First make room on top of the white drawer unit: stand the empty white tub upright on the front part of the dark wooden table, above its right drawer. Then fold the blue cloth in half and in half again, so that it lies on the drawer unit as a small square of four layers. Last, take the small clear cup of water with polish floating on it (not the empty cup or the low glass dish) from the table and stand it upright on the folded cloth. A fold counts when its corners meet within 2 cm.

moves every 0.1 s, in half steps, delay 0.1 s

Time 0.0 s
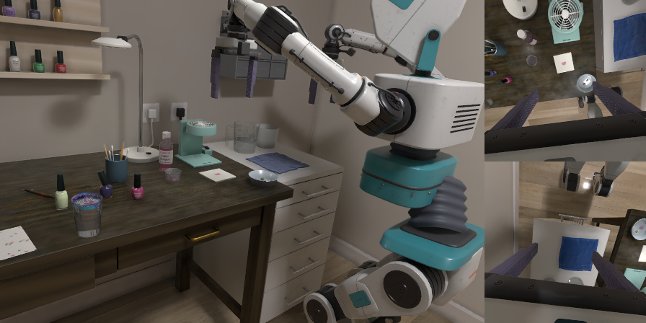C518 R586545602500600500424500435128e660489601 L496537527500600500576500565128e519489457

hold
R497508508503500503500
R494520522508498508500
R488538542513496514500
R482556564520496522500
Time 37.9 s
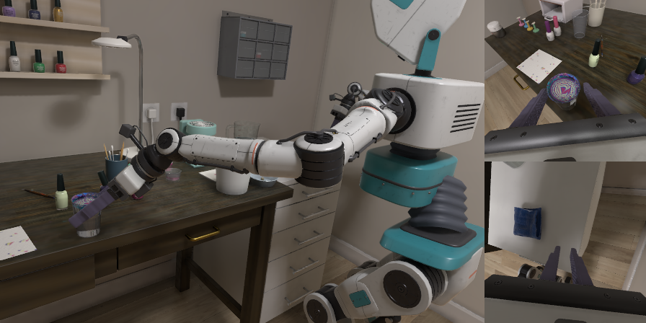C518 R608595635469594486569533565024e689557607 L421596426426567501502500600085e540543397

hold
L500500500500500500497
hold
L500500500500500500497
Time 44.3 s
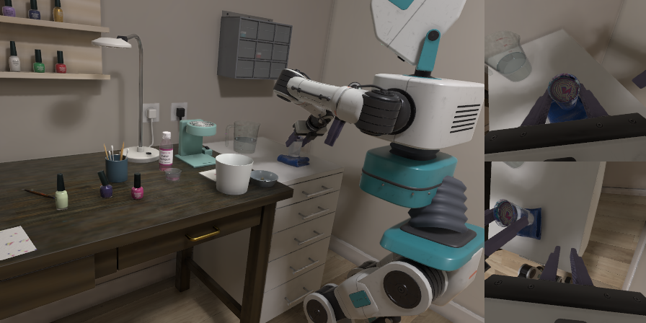C518 R608595635469594486569533565024e689557607 L567597623477567570595500531060e540524521

L499516498
L501512497
hold
hold
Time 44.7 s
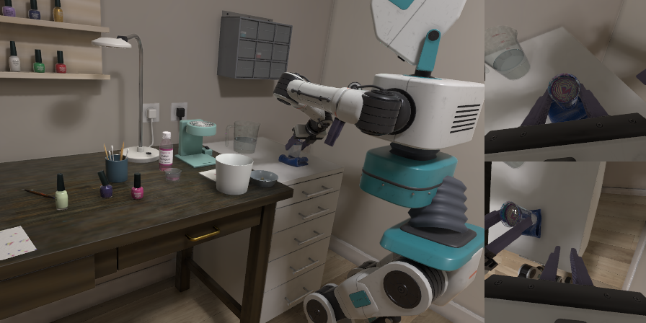C518 R608595635469594486569533565024e689557607 L567600623477567571595500531060e540526521

hold
hold
hold
hold
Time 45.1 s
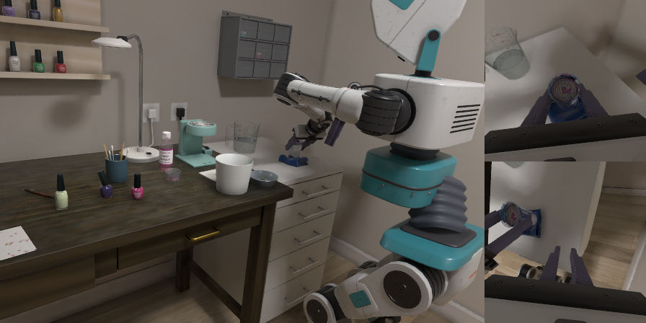C518 R608595635469594486569533565024e689557607 L567600623477567571595500531061e540526521

hold
hold
hold
hold
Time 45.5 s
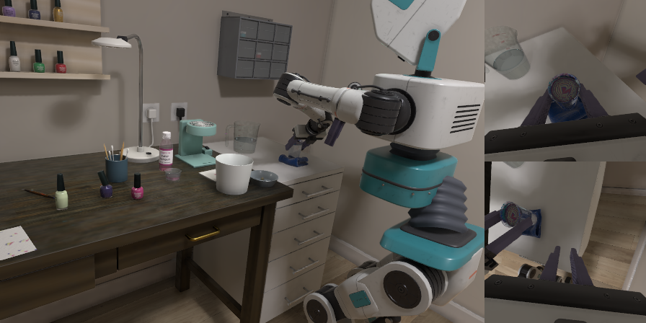C518 R608595635469594486569533565024e689557607 L567600623477567571595500531061e540526521

hold
hold
hold
L500500500500500500500
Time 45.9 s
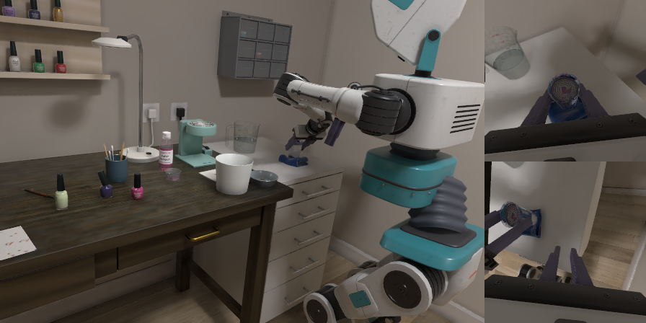C518 R608595635469594486569533565024e689557607 L567600623477567571595500531061e540526521

hold
hold
hold
L500502500500500500535
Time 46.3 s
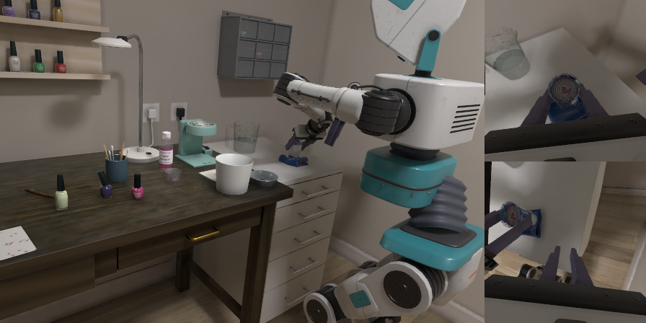C518 R608595635469594486569533565024e689557607 L567599623477567571595500531061e540526521

hold
hold
hold
hold
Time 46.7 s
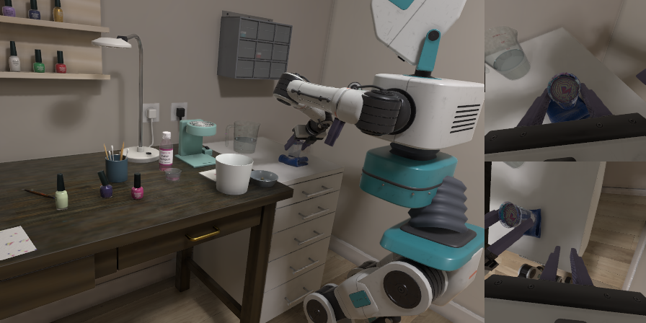C518 R608595635469594486569533565024e689557607 L567600623477567571595500531080e540526521

hold
hold
hold
hold
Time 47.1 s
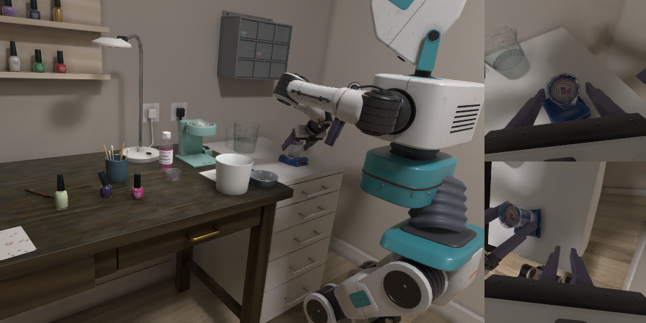C518 R608595635469594486569533565024e689557607 L567600623477567571595500531096e540526521

hold
L501498497
L503490488498500501500
L506480478
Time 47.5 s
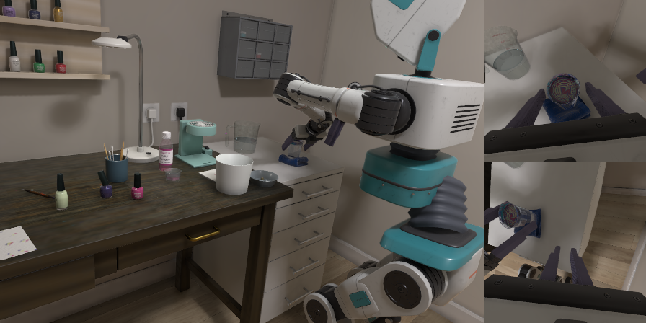C518 R608595635469594486569533565024e689557607 L567600623477567571595500531096e540526521

L509472470
L511464465
L511450460
L512440458
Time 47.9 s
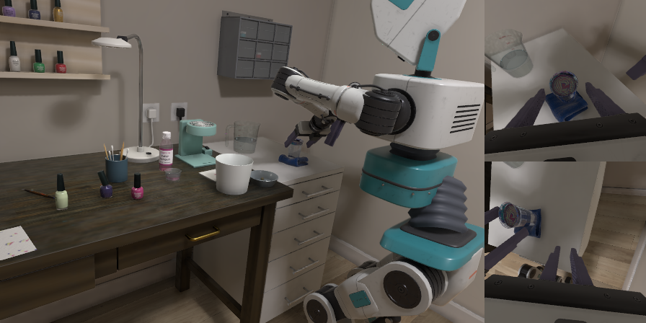C518 R608595635469594486569533565024e689557607 L569594617477567571595500531096e537521518

L516434456
L516432456
L511446465
L508464477
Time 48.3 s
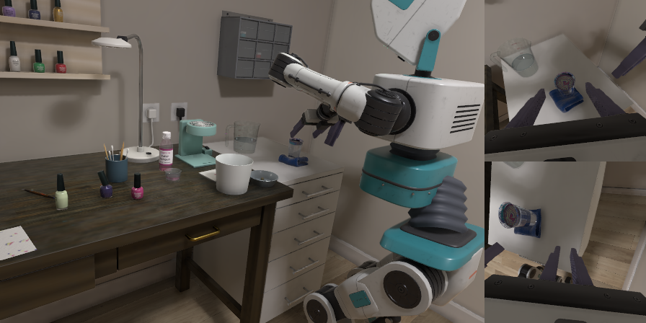C518 R608595635469594486569533565024e689557607 L573579607477567571595500531096e534511513

L502482490
L501496497
hold
hold
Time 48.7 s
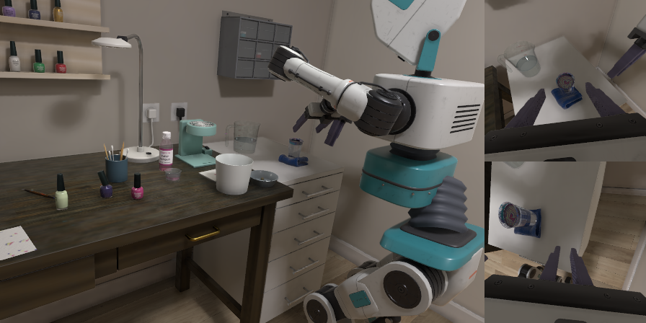C518 R608595635469594486569533565024e689557607 L574574604477567570595500531096e533507511

hold
hold
hold
hold
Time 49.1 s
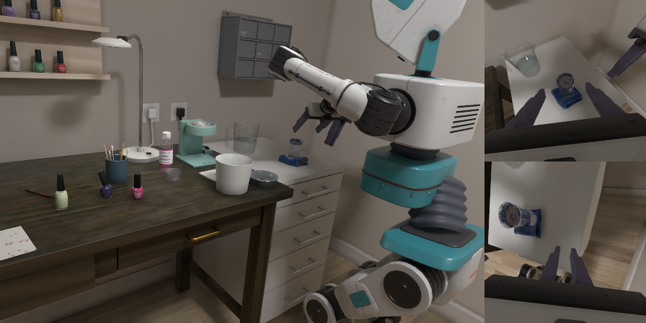C518 R608595635469594486569533565024e689557607 L574574604477567570595500531096e533507511

hold
hold
hold
hold
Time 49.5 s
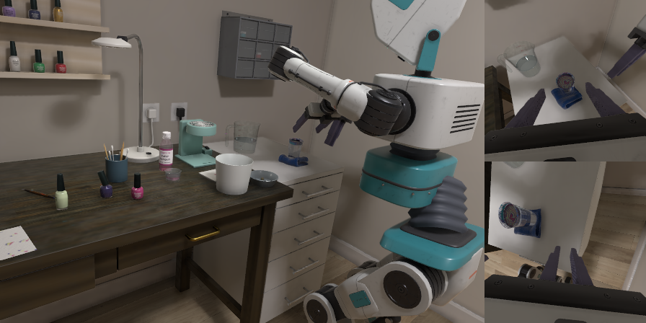C518 R608595635469594486569533565024e689557607 L574574604477567570595500531096e533507511

hold
hold
hold
hold
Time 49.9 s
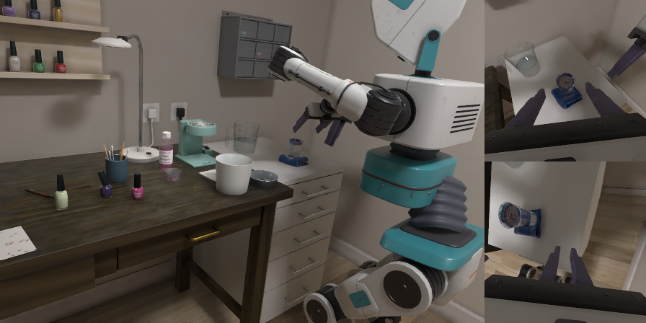C518 R608595635469594486569533565024e689557607 L574574604477567570595500531096e533507511

hold
hold
hold
hold
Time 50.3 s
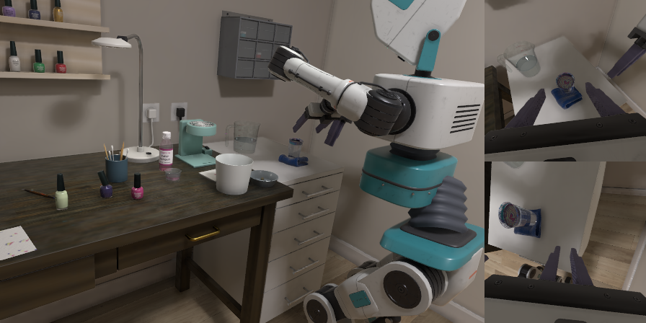C518 R608595635469594486569533565024e689557607 L574574604477567570595500531096e533507511

done
